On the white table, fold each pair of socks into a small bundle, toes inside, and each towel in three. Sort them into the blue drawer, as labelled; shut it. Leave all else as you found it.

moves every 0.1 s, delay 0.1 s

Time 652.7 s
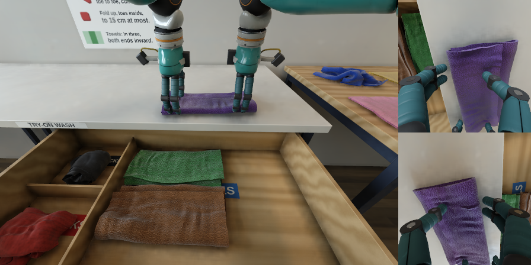C537 R532551359503599515485515402066t500458646i512541646m488541646e567488286 L488550355502599515515484598066t500542645i512460647m488459646e444474288 E500537

R500503499 L500504499499501500500
R500504499499500500500 L500504499
R500504500 L501504499499500501500
R500504499 L500504500
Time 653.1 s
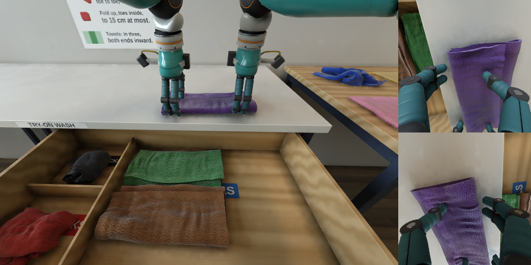C537 R532553359502599514485514402066t500458646i512541646m488541646e566489285 L488552355502599514515486598066t500542645i512460647m488459646e445475288 E500537

R500503499499501501500 L500504499499500500500
R500502500
R499501500500500500500
hold
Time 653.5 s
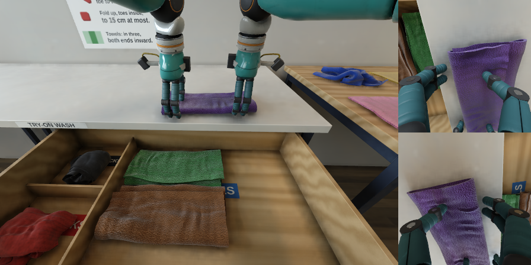C537 R532554359501599513484513402066t500458646i512541646m488541646e566489285 L488553355502599513515487598066t500542645i512460647m488459646e445475287 E500537

R500500500
hold
R500501500 L500501501
R500502500 L500502501
R500503500 L500503500
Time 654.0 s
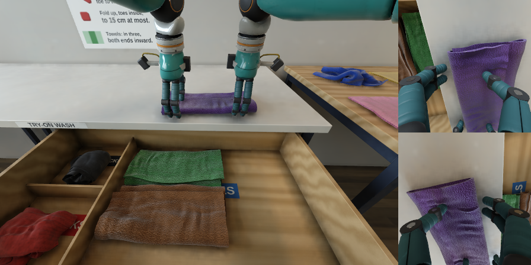C537 R532554359502599514485514402066t500458646i512541646m488541646e566489285 L488553355502599513515487598066t500542645i512460647m488459646e446476287 E500537

R500503501 L500503500
R500503501 L500503500
R500502500 L500503500
R500503500 L500503501
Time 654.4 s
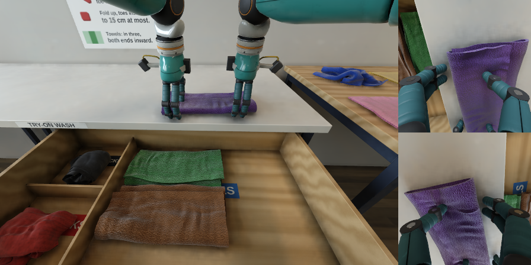C537 R532555359502599514485514402066t500458646i512541646m488541646e565490285 L488554355502599513515486598066t500542645i512460647m488459646e446476287 E500537

hold
hold
Rt500504500i500496500m500496500 Lt500496500i500504500m500504500
R501503502t500505500i500495500m500495500 L500503502t500495500i500505500m500505500
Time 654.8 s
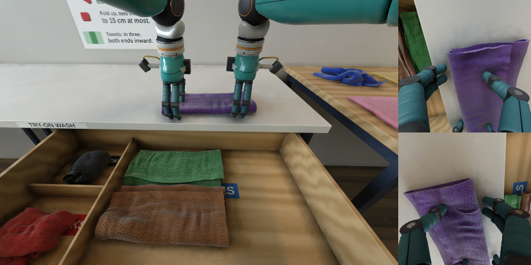C537 R532555359502599513485513402065t500458645i512540646m488540646e565490285 L488554355502599513515487598066t500542645i512460646m488459646e447477287 E500537

R501502504 L501503503t500495500
R501502505t500505500i500495501m500495501 L500502504t500495500i500505500m500505500
R501501504t500505500i500495500m500495500 L500501505t500495500i500505501m500505501
R501501504t500505500m500495500 L501501505t500495500i500505500m500505501
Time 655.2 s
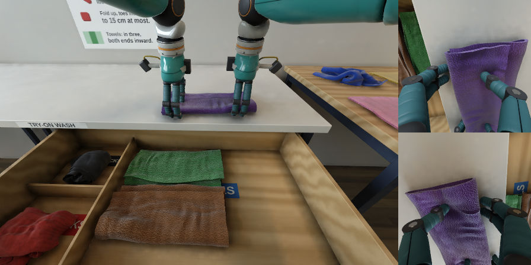C537 R533555360502599513485513402053t500464645i512534646m488535647e563489286 L488554356502599513515487598054t500535646i512466647m488465646e449477287 E500537

R501501504t500505500i500495500m500495500 L501501504t500495500i500505500m500505500
R500501504t500505500i500495500m500495500 L500501504t500495500i500505500m500505500
R500501504t500505500m500495500 L500501504t500495500i500505500m500505500
R501501504t500505500i500496500m500495500 L501501504t500495500i500505500m500505500
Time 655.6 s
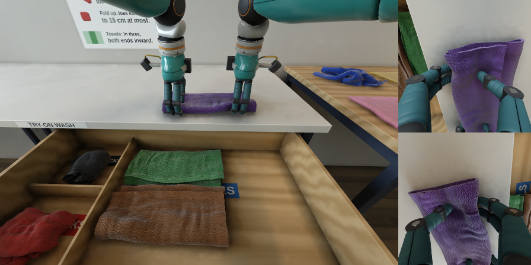C537 R533555362502599514485514402043t500470645i512530646m488530646e561488286 L489554358502599513515486598044t500531645i512470647m488469646e452478287 E500537

R501501504t500505500i500496500m500495500 L501502503t500495500i500505500m500505500
R500501503t500505500i500496500m500495500 L500502503t500495500i500505500m500505500
R500502503t500505500i500496500m500495500 L500502503t500495500i500505500m500505500
R501502503t500505500i500496500m500495500 L501502503t500495500i500505500m500505500
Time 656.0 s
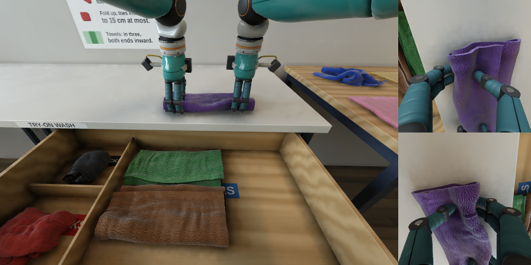C537 R533555363502599514485514402034t500475645i512526646m488525647e558487286 L489555359502599514515486598033t500525645i512476647m488475647e455479286 E500537

R500502503t500504500i500496500m500495500 L501502503t500495500i500505500m500505500
R500502503t500504500i500496500m500495500 L500502503t500495500i500505500m500505500
R500502504t500504500i500496500m500495500 L500502503t500496500i500505500m500505500
R500502504t500504500i500496500m500494499 Lt500495500i500506500m500505500
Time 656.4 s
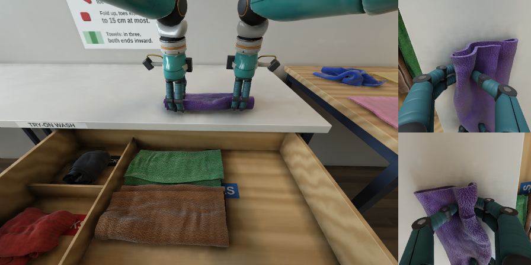C537 R533555365502599514485514402024t500480645i512522646m488521647e552485286 L489555361502599514515486598024t500520645i512480647m488479647e462481285 E500537

R501502503t500504500i500496500 L500503500i500506500m500505500
Ri500495500m500494500 Lt500499500i500507500m500506500
Rt500504501i500495500 Li500507499m500506500
Ri500495500m500494500 Li500508499m500507499
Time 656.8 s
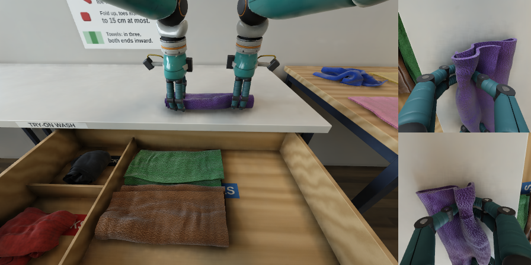C537 R533555366502599514485514402019t500482646i512519647m488518648e548483286 L489555361502599514515486598020t500520646i512484648m488483648e463481284 E500537

Rt500499500i500494500m500493499 Li500508499m500507499
Ri500494500m500492499e492498499 Lt500499500i500508499m500507499e507502498
R500503500i500494500m500492499 Li500508499m500507499
Ri500493499m500492499 L499502500i500509498m500507499
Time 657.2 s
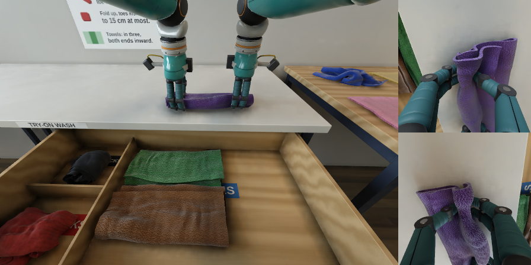C537 R533555366502599514485514402017t500480646i512515648m488515648e546482286 L489555361502599514515486598018t500522646i512488648m488487647e464482284 E500537

Ri500493499m500492499 Li500509498m500507499e504502499
Rt500501500i500493499m500492499 Lt500498499i500504498m500507499e506502498
Rt500501500i500493499m500491498 Lm500507499e507503498
Rt500501500i500493499m500491498 Lt500498499m500507499e507503498
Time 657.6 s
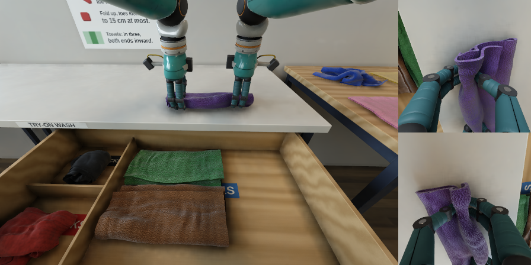C537 R533555366502599514485514402015t500478646i512511648m488511648e546482286 L489555361502599514515486598017t500523646i512489648m488491648e463481284 E500537

Ri500493499m500496498 Lt500499500m500507499e507503497
Ri500492499 Lm500508499e507503497
Rt500502499i500492499 Lt500496499i500505498m500505498e507503497
Rt500503499i500496498m500496498 Lt500486495i500512495m500511494e507503498
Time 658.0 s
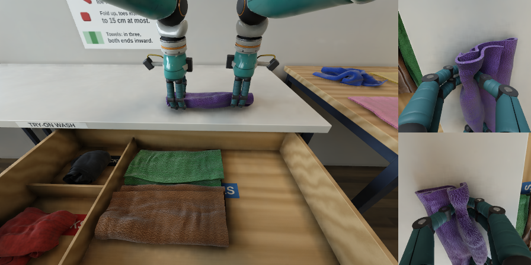C537 R533555366502599514485514402015t500477646i512508648m488510648e546482286 L489555361502599514515486598016t500525646i512490647m488494648e463481284 E500537

Rt500506498i500495497m500494498 Lt500477491i500519492m500517491e507503498
Lt500473488i500520490m500519489e507503498
Rt500514496i500490495m500489496 Lt500474489e507503497
Rt500522491i500483491m500483492 Lm500517491e507503498
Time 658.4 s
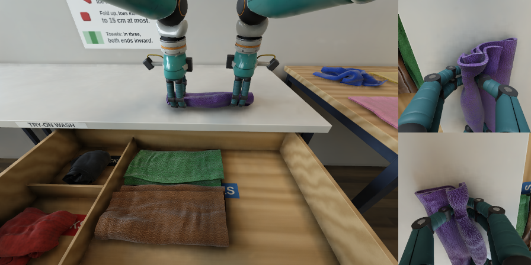C537 R533555366502599514485514402012t500478646i512507647m488507647e546482286 L489555361502599514515486598009t500522645i512495645m488497646e463481284 E500537

Rt500527488i500480489m500480490 Le507503498
Ri500481490 Le507503498
Rm500483491 Le507503498
Rt500523490 Le507503498
Le507503498
Le507503498
Le507503498
Le507503498
Le507503498
Le507503498
Le507503498
Le507503498
Le507503498
R500500500500500500500e513505501 L500499501500500500500
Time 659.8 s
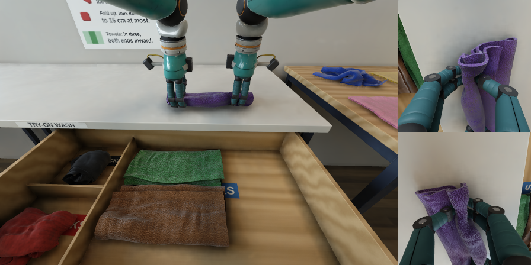C537 R533555366502599514485515402007t500481645i512505646m488505646e546482286 L489555361502599514516486598009t500522645i512495645m488497646e463481284 E500537

R501496499501500500500 L500495501502500500500
R502492498503500499500 L500491500503499500500
R502490497504500499500 L498488499504499499500
R501488497504500499500 L499487498504500499500
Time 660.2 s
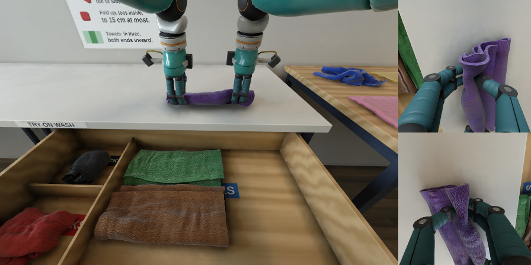C537 R533552365503598519485519403006t500481645i512505646m488504646e561486286 L489551361502598518515482597009t500522645i512495645m488497646e452476287 E500537

R501487497504500500500 L499487496504500499500
R501487496504500499500 L500487497505500499500
R501487496505500499500i500482491 L500486497506500499500
R500486495506500499500 L500484496506500499500
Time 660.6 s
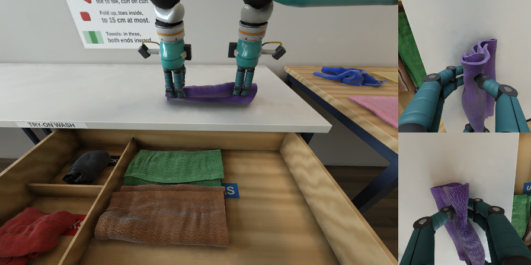C537 R533545364504596527485527405006t500481645i512504646m488504645e570487286 L489544360504596527515473595009t500522645i512496645m488498645e442470288 E500537

R500485493505501499500 L499484494505500499500
R500484492505501499500 L500484492505501498500
R500484491506501499500 L500485491505501498500i500515493
R500486490505501499500 L499485490505501499500
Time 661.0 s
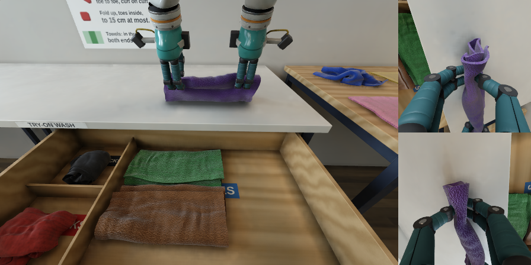C537 R533538361506594534485534407006t500481645i512504646m488504645e578486285 L489538357506594534515466593009t500523645i512496645m488498645e433463287 E500537

R500487490505501499500 L499486489505501499500
R499488489504501499500 L500488489505501499500
R500489489504500499500 L500489489505500499500
R500490490504500500500 L499490489504500499500
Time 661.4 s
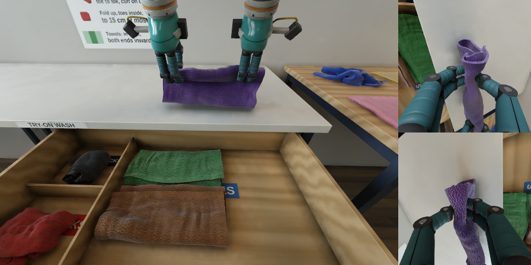C537 R533533356507591540484541410006t500481645i512504646m488503645e584486283 L489532352507591541516459590009t500523646i512497645m488499645e426457286 E500537

R500491491504501500500 L500491490503501499500
R500492491503501499500 L500492491503501500500
R500494491502501499500 L499493491503500500500
R500496494502500500500 L500496493502500499500
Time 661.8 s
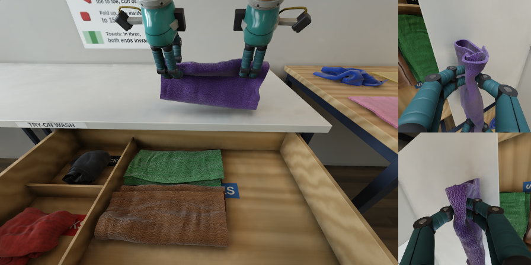C537 R533529352509589545484546412006t500480645i512504645m488503645e587485282 L489528348508589545516454587008t500523646i512497644m488499644e423453285 E500537

R500498498501500500500
R500500500 L500500500500500500500
hold
hold
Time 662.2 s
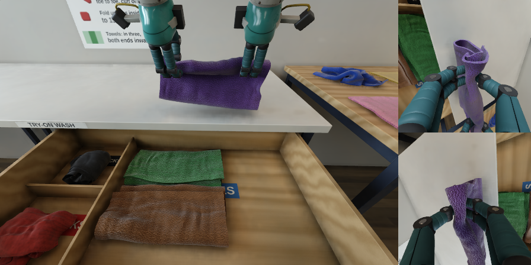C537 R533528352508589545484546413006t500480645i512503645m488503645e588485282 L489527348508589546516454587008t500523646i512497644m488499644e422453284 E500537

hold
hold
hold
hold
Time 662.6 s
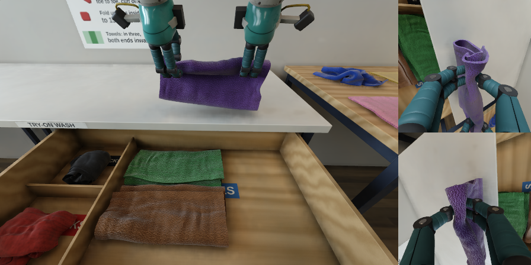C537 R533528352508589545484546413006t500480645i512503645m488503645e588485282 L489527348508589546516454587008t500523646i512497644m488499644e422453284 E500537

hold
hold
hold
hold
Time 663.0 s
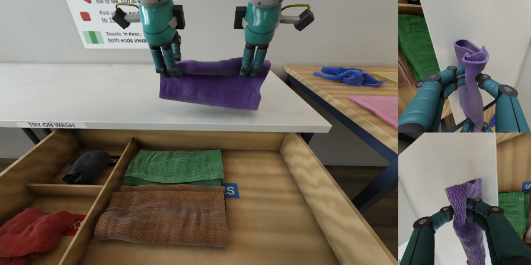C537 R533529352508589545484546413006t500480645i512503645m488503645e588485282 L489528348508589546516454587008t500523646i512497644m488499644e422453284 E500537

hold
hold
hold
hold
